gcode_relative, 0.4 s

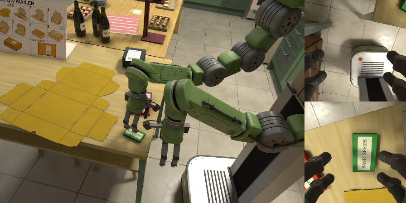R 566 23 853, -1 -1 -100, 40 91 -1, 67, tips 18 -42 147, 18 41 146, -18 41 146, -18 -41 146. L 452 187 914, 0 0 -100, 0 -100 0, 90, tips 18 53 147, 18 -53 147, -18 -53 147, -18 53 147. Base. Camera 547 599 1538, -4 -71 -70, -100 -3 9

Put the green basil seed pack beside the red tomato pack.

T1 G91 G1 X3.4 Y8.3 Z-1.7 A-0.2 B0.2 C-0.8 S67.7
T2 G91 G1 X-0.1 Y0.2 Z0.1
